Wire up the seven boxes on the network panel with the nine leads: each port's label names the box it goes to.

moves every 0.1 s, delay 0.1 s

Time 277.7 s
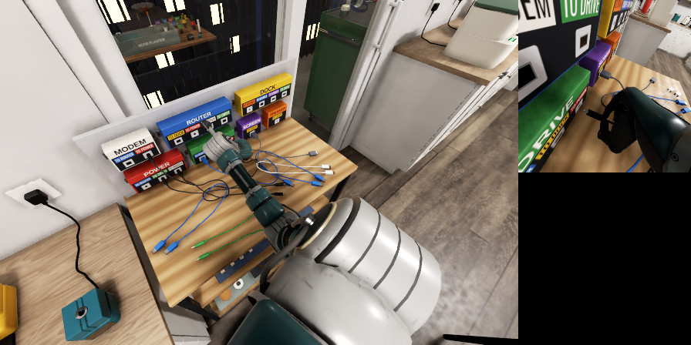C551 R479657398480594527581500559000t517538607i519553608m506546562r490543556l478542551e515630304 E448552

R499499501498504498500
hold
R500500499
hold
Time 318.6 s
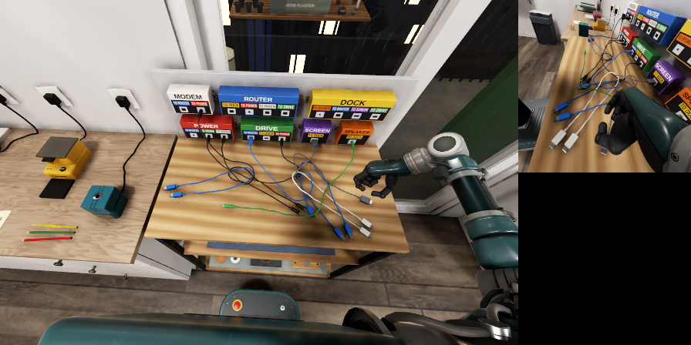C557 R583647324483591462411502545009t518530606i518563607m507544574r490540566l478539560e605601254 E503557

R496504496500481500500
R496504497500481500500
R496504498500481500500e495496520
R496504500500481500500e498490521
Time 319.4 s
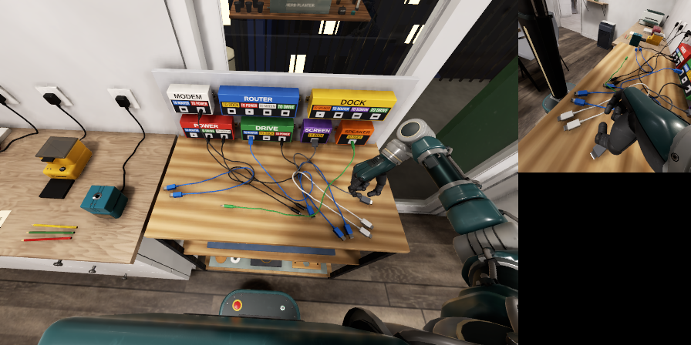C557 R581651323506591458401501490009t518530606i518563607m507544574r490540566l478539560e601596271 E503557

R497504503501481500500e494487521
R497504503500482500500e493488521
R497503503500482500500e492489520
R498503503500481500500
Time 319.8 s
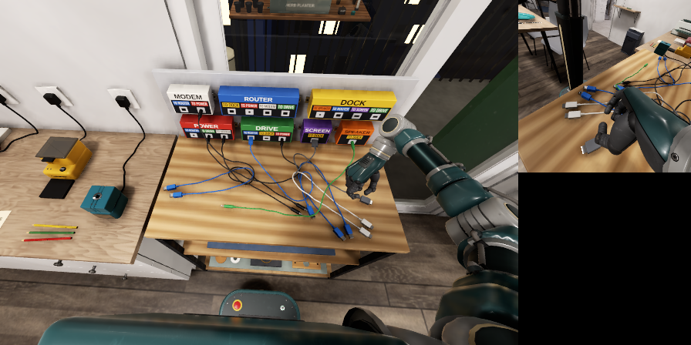C557 R581653325516591461406501465009t518530606i518563607m507544574r490540566l478539560e600592278 E503557

R498503502500481500500e491492517
R498503502500481500500
R498503503501481500500e492490515
R497503503500481500500
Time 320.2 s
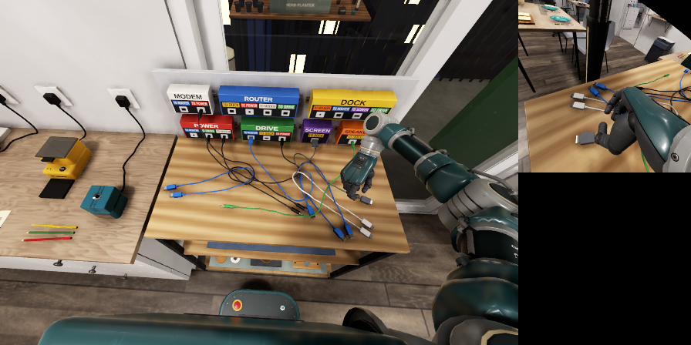C557 R581655327527591468422501437009t518530606i518563607m507544574r490540566l478539560e596587286 E503557

R498503503500482500500e491490514
R498504503500482500500
R499503503500483500500e492493511
R498503502500485500500
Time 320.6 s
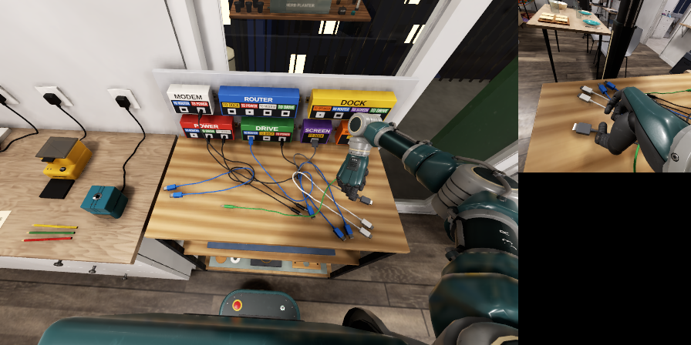C557 R582657329535591476443501418009t518530606i518563607m507544574r490540566l478539560e592584291 E503557

R499502502501488500500e496495506
R499504502500491500500
R499505504500494500500
R498506504500497500500
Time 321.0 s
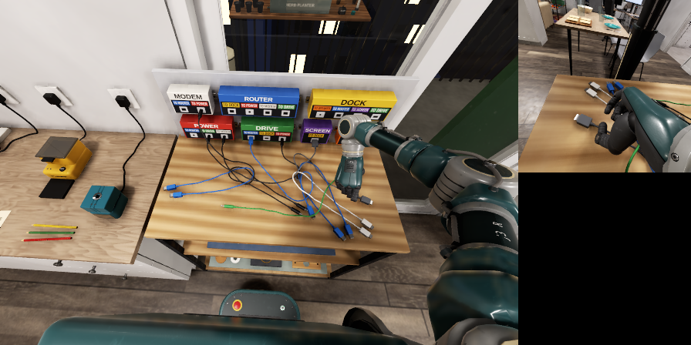C557 R582658330538591482456501410009t518530606i518563607m507544574r490540566l478539560e591583293 E503557

R499505502
R499503500
R499501499
hold
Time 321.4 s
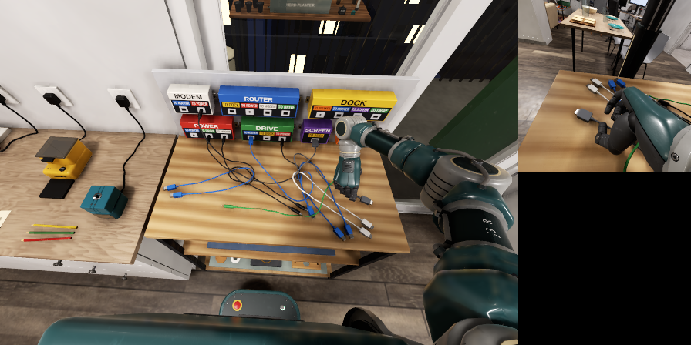C557 R582661332538591483459500409009t518530606i518563607m507544574r490540566l478539560e589584294 E503557

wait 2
R501500498
R503500497500501499500
R504501496
R504501496500501499500
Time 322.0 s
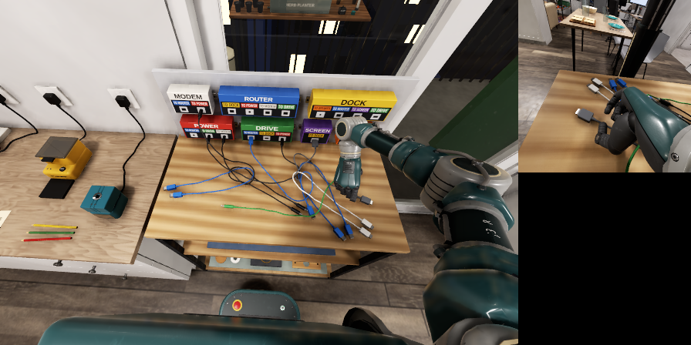C557 R582661331538591483458501409009t518530606i518563607m507544574r490540566l478539560e589584294 E503557

R504501496500501499500
R503501496500502499500
R503502497
R503503497499501499500
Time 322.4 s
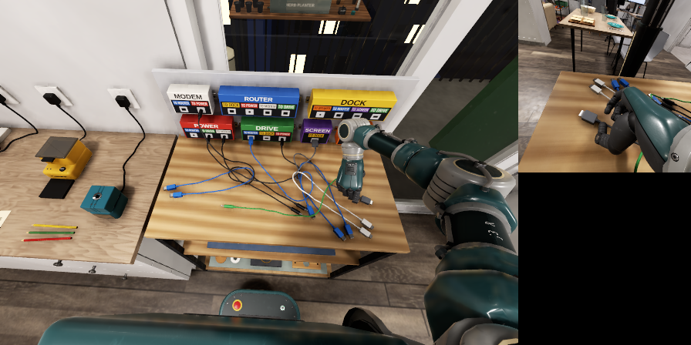C557 R585662330539590482456501410009t518530606i518563607m507544574r490540566l478539560e590584293 E503557

R503503497499501499500
R502503497
R502503497500502500500
R501504498500502499500
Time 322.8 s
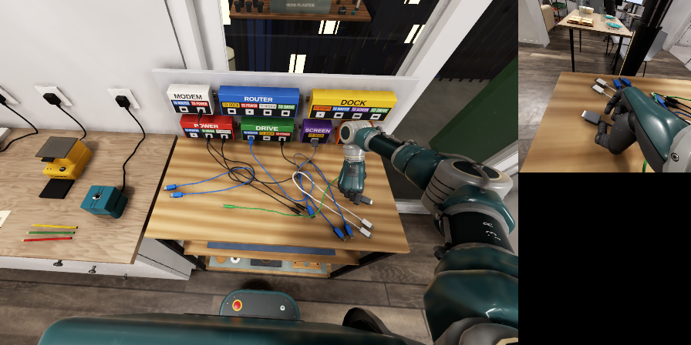C557 R586664329540590480455500411009t518530606i518563607m507544574r490540566l478539560e590585293 E503557

R500505498
R500505499
R500504499
R499503499500500500500
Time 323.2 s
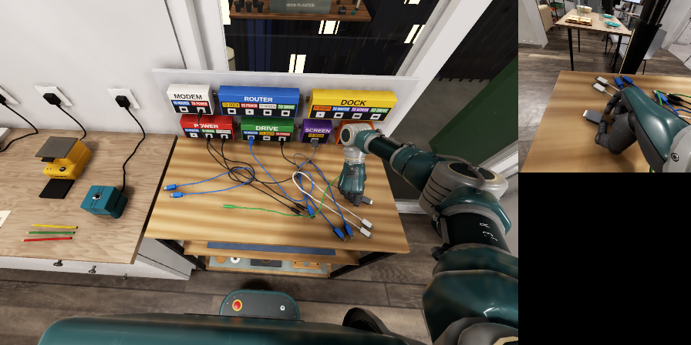C557 R587666329540589480453501412009t518530606i518563607m507544574r490540566l478539560e589586293 E503557

R499499499
hold
hold
hold
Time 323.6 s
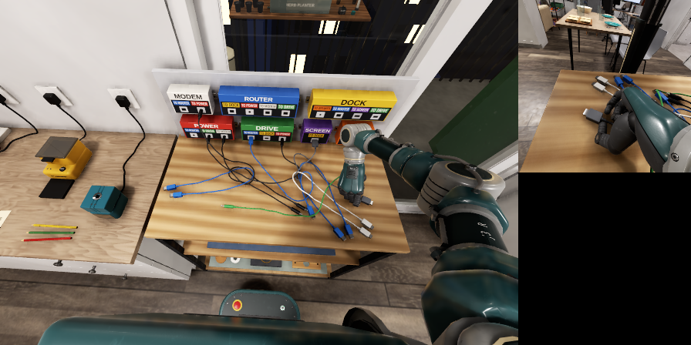C557 R587666329540589479453501412009t518530606i518563607m507544574r490540566l478539560e588587293 E503557

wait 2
R499499499502500505500
R499498499504500509500
R500498498505500508500
R500499498503500505500
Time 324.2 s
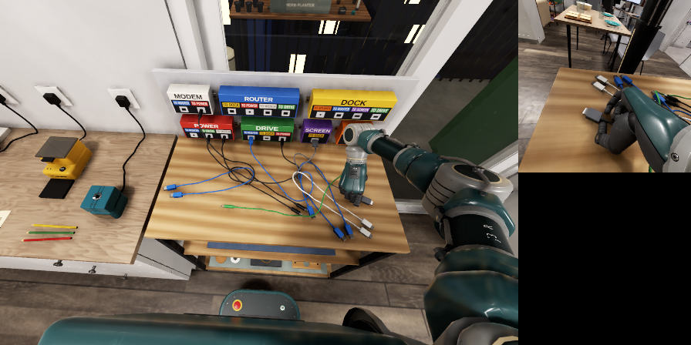C557 R587666329533593483453500412009t518530606i518563607m507544574r490540566l478539560e592586290 E503557

hold
R498499499501500501500
hold
hold
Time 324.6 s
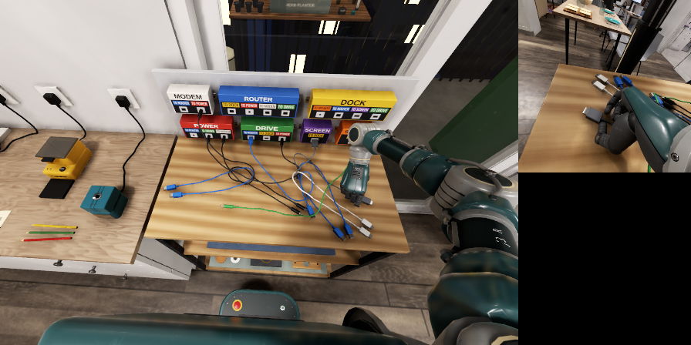C557 R586666329529595486453501411009t518530606i518563607m507544574r490540566l478539560e593586289 E503557

R499500499
R499501499
R499502499
R499503499
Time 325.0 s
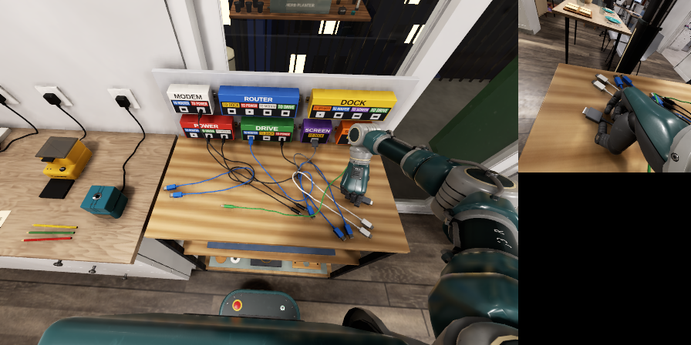C557 R586666329529595486453501412009t518530606i518563607m507544574r490540566l478539560e593586290 E503557

R499503499
R499502499
R499502499
R499502499
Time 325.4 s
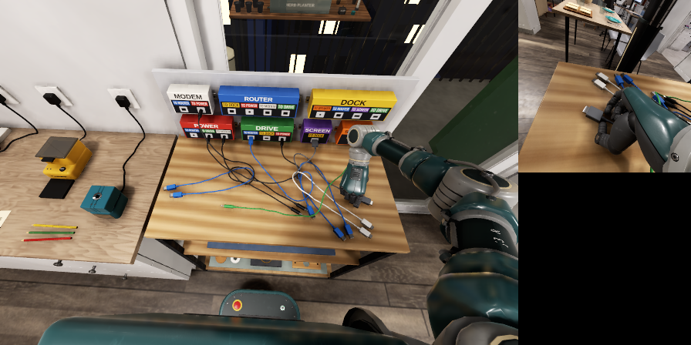C557 R586668329529595485454501411009t518530606i518563607m507544574r490540566l478539560e592586290 E503557

R499499499
Rt499500501
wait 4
Rt500501500i500499501
Rt500505500i500496501
Ri500495500
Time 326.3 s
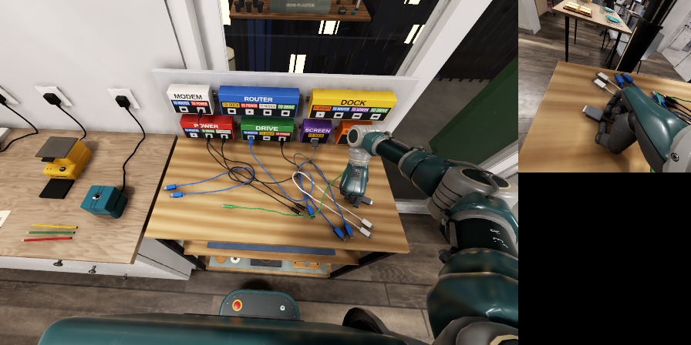C557 R586668329529595486453501411008t518531607i518563608m507544574r490540566l478539560e592587290 E503557

Ri500495500
Ri501495500
R499501499i501495500
Rt500502500i501495500
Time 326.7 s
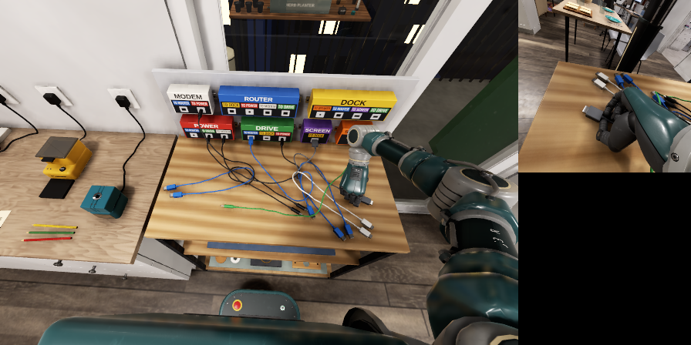C557 R586668329529595486453501411000t518536606i519557608m507544574r490540566l478539560e592587290 E503557

Ri500495500
Rt500500499i500498499
Rt500507496i501492495m500500498r500500498l501501498
Rt501513492i503487491m500500497r500500497
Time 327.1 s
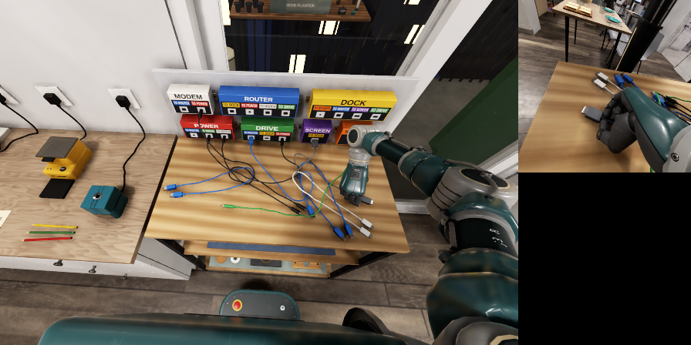C557 R586668329529595486453501411000t518536606i519554608m507544574r490540566l478539560e592587290 E503557

Rt501515492i503486491m500500497r500500497l501500497
Rm500500497r500500497l500500497
Rm500500497r500500497
Rm500500497r500500497l501500498
